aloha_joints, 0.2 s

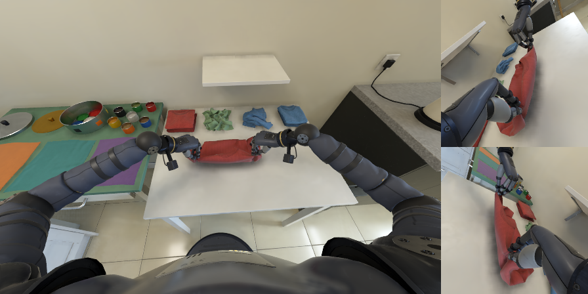R joints 26 55 -38 112 73 -52 -21, 481 -183 130, 8 12 -99, 54 83 15, 0, tips 15 42 124, 22 53 127, 2 49 125, -12 47 122, -28 49 109. L joints 43 46 -61 114 57 -50 2, 482 77 130, 8 -12 -99, -55 82 -15, 0, tips 15 -38 125, 21 -50 126, 6 -49 126, -12 -47 122, -28 -49 110. Torso joints 739. Base. Camera 124 -5 662, 60 -4 -80, -7 -100 0
[0.758, 0.802, -1.067, 1.986, 1.000, -0.867, 0.042, 0.00, 0.015, -0.038, 0.125, 0.021, -0.050, 0.126, 0.006, -0.049, 0.126, -0.012, -0.047, 0.122, -0.028, -0.049, 0.110, 0.459, 0.957, -0.666, 1.962, 1.280, -0.916, -0.366, 0.00, 0.015, 0.042, 0.124, 0.022, 0.053, 0.127, 0.002, 0.049, 0.125, -0.012, 0.047, 0.122, -0.028, 0.049, 0.109, 0.739, 0.000, 0.000, 0.000]

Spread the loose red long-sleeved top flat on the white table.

[0.686, 0.806, -1.068, 2.055, 0.841, -0.898, 0.194, 0.00, 0.020, -0.077, 0.103, 0.018, -0.027, 0.113, 0.005, -0.037, 0.119, -0.012, -0.047, 0.122, -0.028, -0.049, 0.110, 0.376, 0.984, -0.667, 2.040, 1.138, -0.877, -0.205, 0.00, 0.021, 0.079, 0.104, 0.019, 0.028, 0.114, 0.005, 0.039, 0.119, -0.012, 0.048, 0.122, -0.027, 0.049, 0.110, 0.739, 0.000, 0.000, 0.001]
